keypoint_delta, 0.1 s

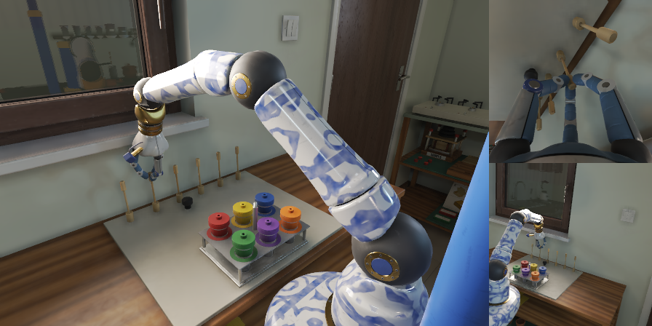R -269 389 768, -18 96 20, -64 -27 72, 7, tips 0 -11 145, 11 6 146, -10 6 146. Base. Camera 522, 0 42 91, 100 0 0

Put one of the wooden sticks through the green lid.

R501480499503500497497498503t500518489i476486481m525487481
